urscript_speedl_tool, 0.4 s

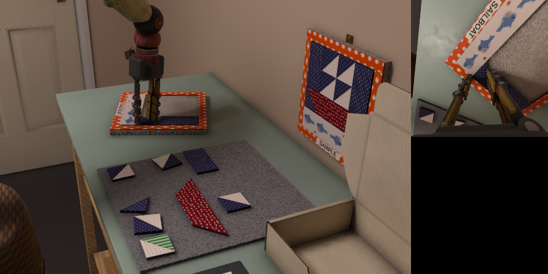R -176 609 1306, -8 99 -7, 69 11 71, 39. Base. Camera 653, 0 46 89, 100 0 0

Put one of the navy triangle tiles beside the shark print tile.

speedl(in_tool([0.000, -0.002, 0.000, 0.00, 0.00, 0.00]), a=5)
rq_move(151)
set_base([0.000, 0.000, 0.000])
